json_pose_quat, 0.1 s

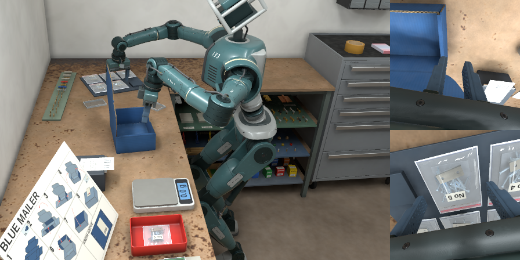R 559 -348 42, 8 -17 -98, 88 47 0, 92. L 403 290 172, 20 0 -98, 1 100 0, 24. Base. Camera 371 1665 913, -10 -86 -50, -99 8 6
{"right": {"position": [0.559, -0.348, 0.042], "rotation": [0.079, 0.512, 0.854, -0.049], "gripper": 0.092}, "left": {"position": [0.403, 0.290, 0.172], "rotation": [0.103, 0.005, 0.995, -0.001], "gripper": 0.024}, "base": [0.000, 0.000, 0.000]}

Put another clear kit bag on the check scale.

{"right": {"position": [0.559, -0.348, 0.027], "rotation": [0.079, 0.513, 0.854, -0.049]}}
